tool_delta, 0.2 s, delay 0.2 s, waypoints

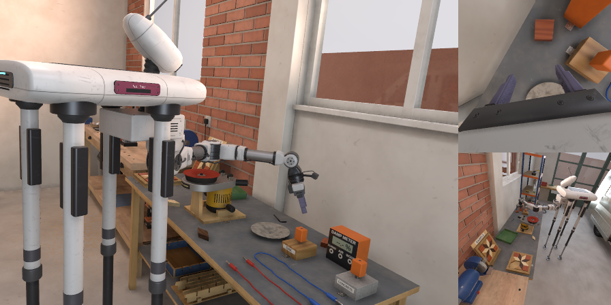R 378 504 1479, 35 93 -8, -21 -1 -98, 81. Base. Camera 646, 2 19 98, 100 -9 0

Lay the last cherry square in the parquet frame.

R579540574490501524500 B500499500
